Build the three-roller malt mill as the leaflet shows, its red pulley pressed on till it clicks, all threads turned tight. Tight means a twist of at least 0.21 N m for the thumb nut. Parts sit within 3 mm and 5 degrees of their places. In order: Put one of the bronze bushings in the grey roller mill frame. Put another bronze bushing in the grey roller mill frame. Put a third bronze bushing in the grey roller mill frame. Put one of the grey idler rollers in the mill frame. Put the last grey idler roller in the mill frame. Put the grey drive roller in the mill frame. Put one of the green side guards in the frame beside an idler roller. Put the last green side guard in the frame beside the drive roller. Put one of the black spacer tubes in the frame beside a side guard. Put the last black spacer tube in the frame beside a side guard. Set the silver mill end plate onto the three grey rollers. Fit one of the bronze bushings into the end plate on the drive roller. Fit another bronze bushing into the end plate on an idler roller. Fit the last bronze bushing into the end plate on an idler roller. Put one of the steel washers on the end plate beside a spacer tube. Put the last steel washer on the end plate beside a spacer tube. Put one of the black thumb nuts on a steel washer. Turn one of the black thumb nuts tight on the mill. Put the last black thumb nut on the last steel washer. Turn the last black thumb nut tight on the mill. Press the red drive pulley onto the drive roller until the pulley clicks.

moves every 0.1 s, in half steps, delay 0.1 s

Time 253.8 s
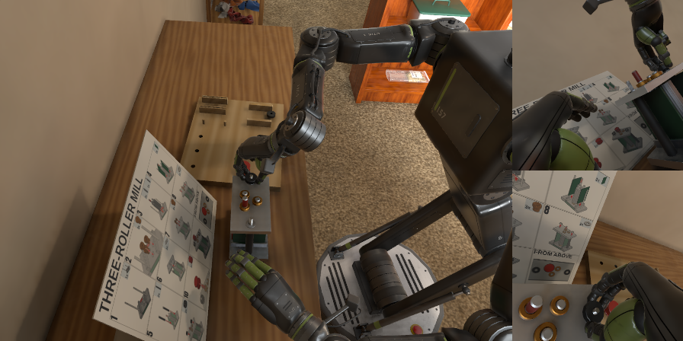C548 R501668394500600500417500556020t513530624i524565625m505565625r490543556l478542551e540616456 L502681337446560559548580463096t515512623i521394624m504394625r487393622l472396602e612665302

hold
Rt505518494i498490497m500492497
Rt499500500i500499500m500499500
Rt500498500i500502500m500502500
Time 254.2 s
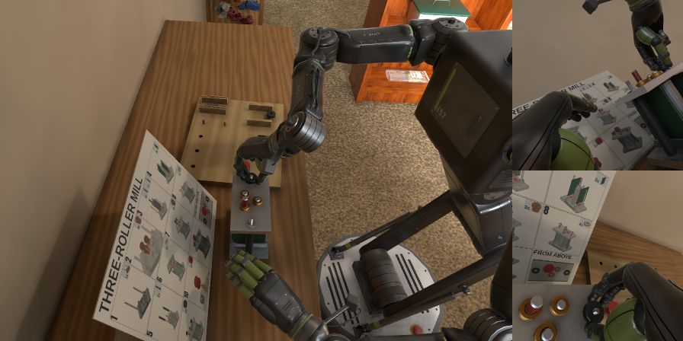C548 R501668395499600500417499556021t513529624i524565625m505565625r490543556l478542551e540616456 L503681337446560559548579464096t515512623i521394624m504394625r487393622l472396602e612665302

Rt500496500i499504500m500504500
Ri499504499
Ri500503500m500501500
R500498497t500498500i500501500r500500501l500500501
